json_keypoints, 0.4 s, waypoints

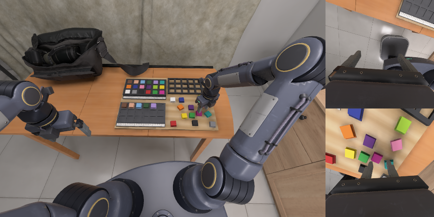R 427 -308 64, 0 0 -100, 32 -95 0, 40. L 288 277 252, 0 0 -100, 0 -100 0, 110. Base. Camera 41 -12 717, 54 -9 -83, -17 -99 0
{"right": {"points": [426.4, -308.2, 183.9, 417.5, -279.3, 64.0, 436.5, -336.0, 63.8]}, "left": {"points": [287.9, 277.1, 372.4, 287.6, 212.1, 252.4, 287.6, 342.1, 252.4]}, "base": [0.0, 0.0, 0.000]}

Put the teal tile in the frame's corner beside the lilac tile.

{"right": {"points": [412.8, -347.3, 171.4, 402.5, -319.6, 51.4, 423.9, -375.6, 51.5]}, "left": {"points": [287.9, 276.7, 372.4, 287.8, 211.7, 252.4, 287.8, 341.7, 252.5]}, "base": [0.1, 0.0, -0.001]}
